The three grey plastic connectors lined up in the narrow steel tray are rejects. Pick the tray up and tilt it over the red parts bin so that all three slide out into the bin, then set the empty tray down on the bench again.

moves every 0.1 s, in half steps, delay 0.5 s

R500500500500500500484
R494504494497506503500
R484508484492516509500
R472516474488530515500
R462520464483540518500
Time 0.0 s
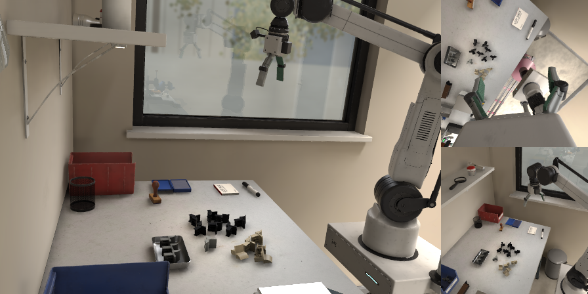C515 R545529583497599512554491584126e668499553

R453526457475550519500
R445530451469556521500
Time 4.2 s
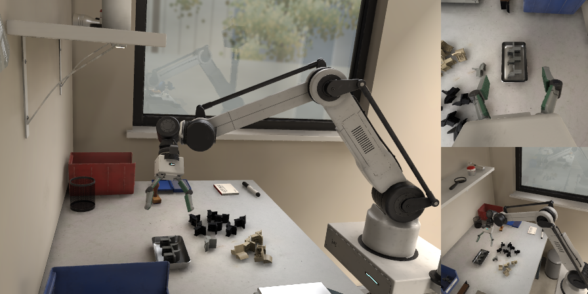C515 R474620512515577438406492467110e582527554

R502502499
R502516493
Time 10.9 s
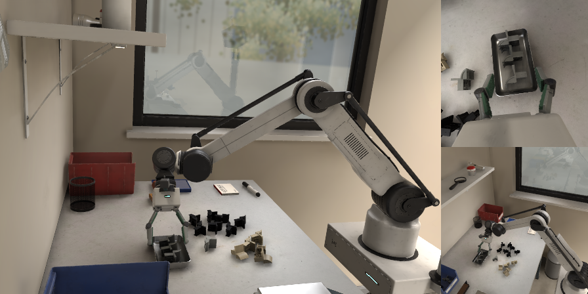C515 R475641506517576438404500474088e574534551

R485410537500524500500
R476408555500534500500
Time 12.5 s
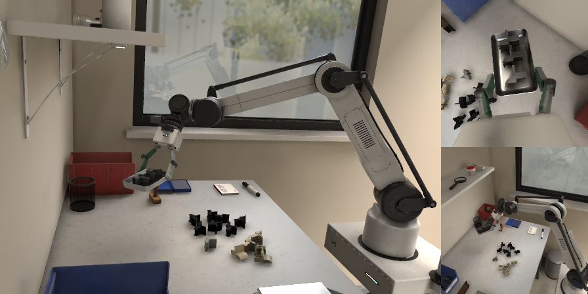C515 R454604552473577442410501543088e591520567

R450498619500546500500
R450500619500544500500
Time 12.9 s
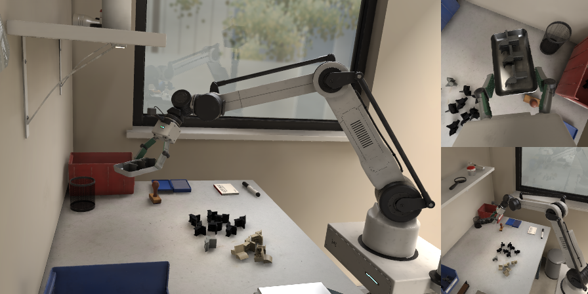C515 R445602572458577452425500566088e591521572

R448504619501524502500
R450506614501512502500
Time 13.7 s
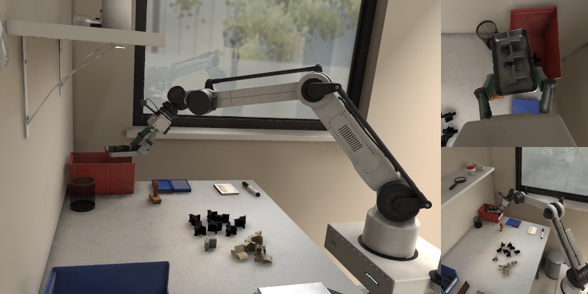C515 R428602613443577470454501589088e581533585

R496500512
hold
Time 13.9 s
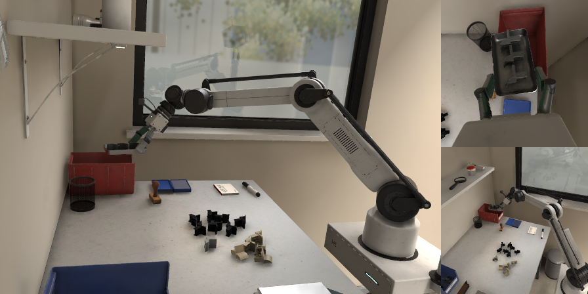C515 R425603620443577470454501589088e577539589

hold
hold
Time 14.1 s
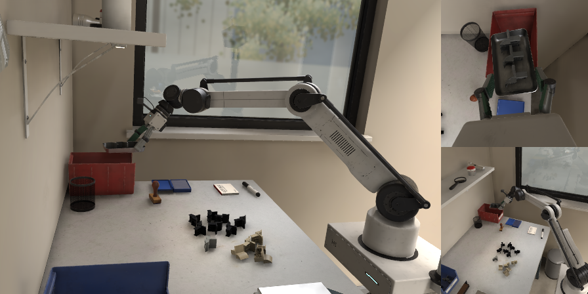C515 R423603625443577470454500589088e575542591

R498494501508496499500
R497492503518494496500
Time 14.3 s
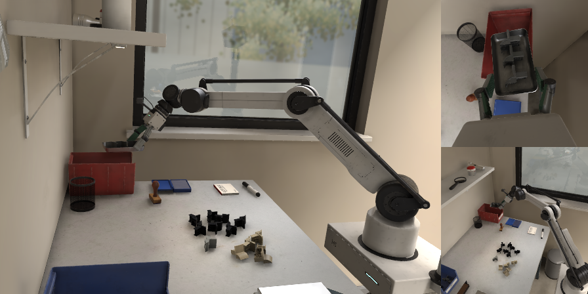C515 R422603626443577471455501589088e574544592

R495488504528490495500
R496490506533488493500
R496490506540488493500
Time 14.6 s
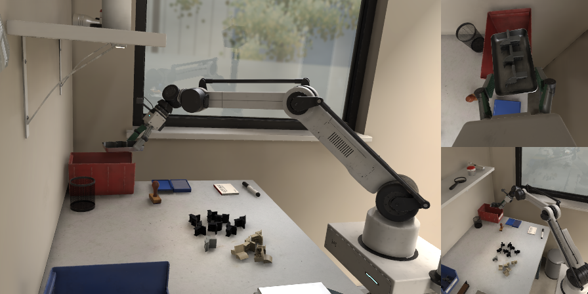C515 R422603626443577471455500589088e574544592

R495494504542486492500
R495498498544486493500
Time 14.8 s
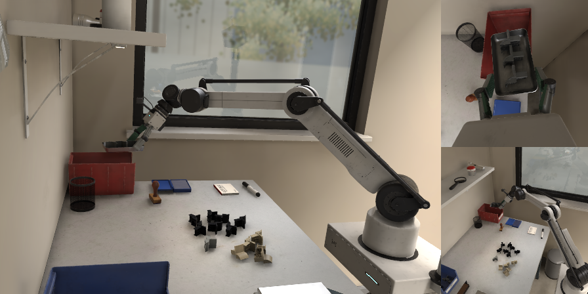C515 R422603626443578472454499589088e574544591

R494504496546486493500
R494508494547486495500
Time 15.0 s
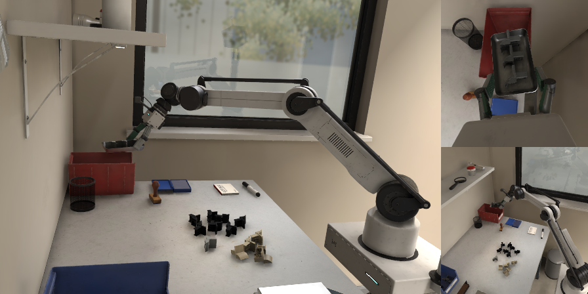C515 R422602627446581477451492587088e573544590

R490510491547486495500
R490512491545484495500
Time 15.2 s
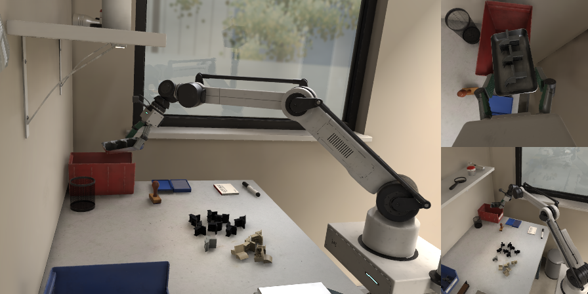C515 R421601627448584485448483584088e572544588

R488512489545482495500
R486512490542480494500
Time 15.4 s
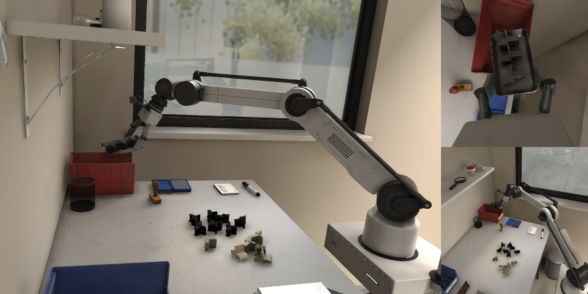C515 R421601627451587494444474578088e572544586

R484512491542478494500
R482510489542478492500
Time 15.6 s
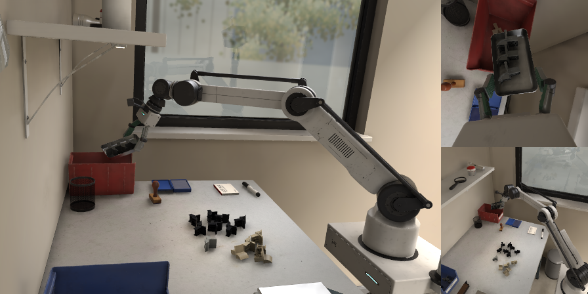C515 R420602627452588504440464571088e571543583

R480508490541478490500
R479506488540478488500
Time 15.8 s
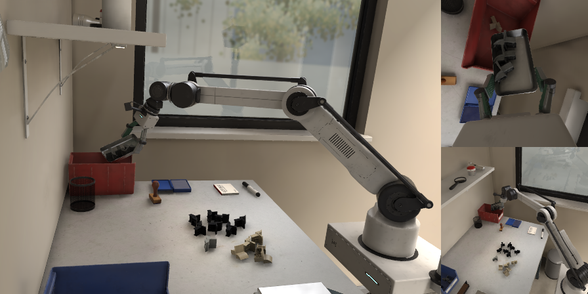C515 R419603626453587513436456563088e571542580

R478504486540478488500
R479500482540478488500
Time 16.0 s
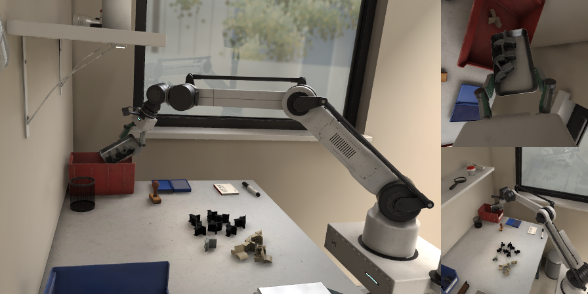C515 R418604625454586522431450553088e570542578

R480498479543478490500
R481496475543480490500
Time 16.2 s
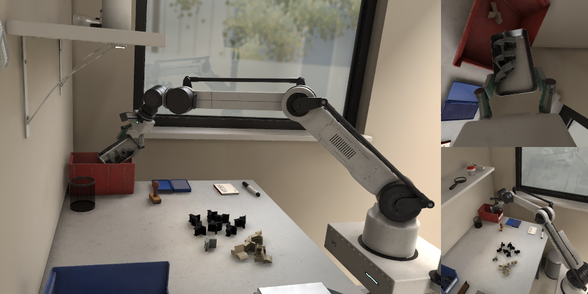C515 R417605624454584529427446541088e569543575

R484494472544482491500
R488492466544482493500
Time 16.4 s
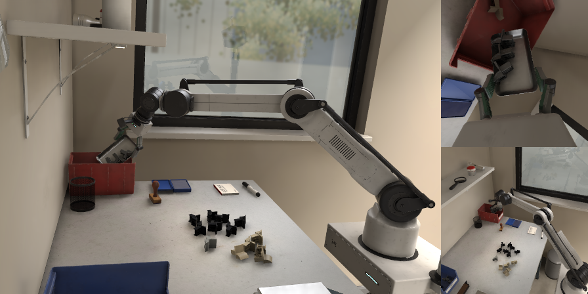C515 R415606623455582536423444530088e567545573

R491492463546482497500
R499492460545484502500
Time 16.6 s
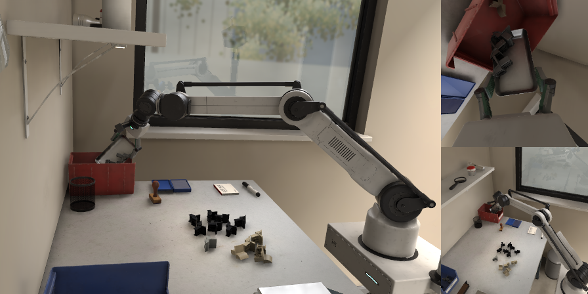C515 R413606622455578543419444518088e566546571

R503492459544486506500
R507492459543486508500
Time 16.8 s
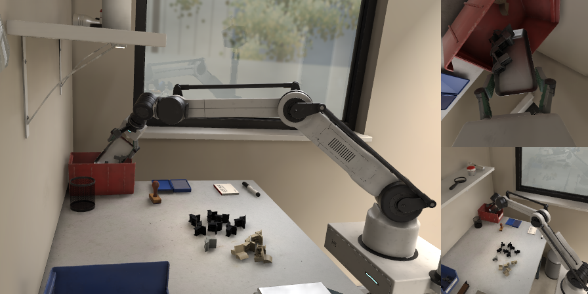C515 R411606620455574550417445505088e565546568

R512490460542486511500
R512492462540490512500
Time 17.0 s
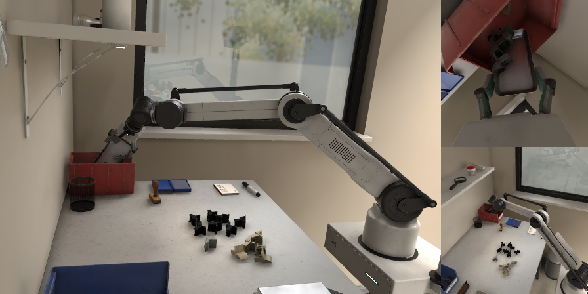C515 R410605617453567557416447493088e565546565

R513492464536496511500
R509492470531498510500
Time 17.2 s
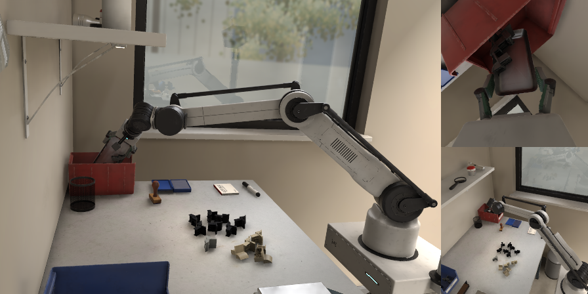C515 R410605613450559563417448482088e567544562

R507494477524500509500
R504496486516500505500
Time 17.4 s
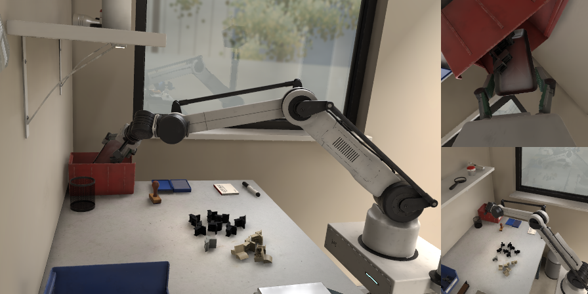C515 R411604610445549568419449472088e568541560

hold
hold
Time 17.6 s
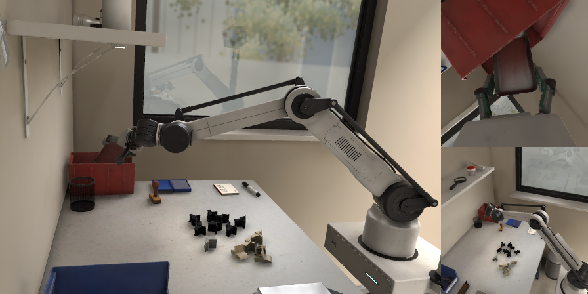C515 R412603607441539571422450463088e569540558

R501500502
hold
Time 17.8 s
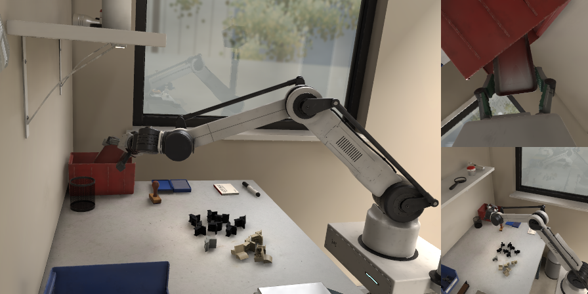C515 R413602604440530574424451458088e569541556

R501496502
R502474499
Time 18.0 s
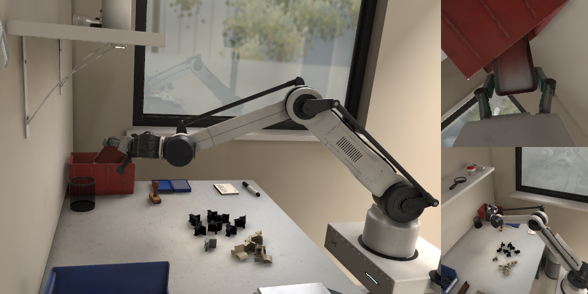C515 R413602603440526576424452456088e568541555

R500450500497500499500
R499422504492498494500
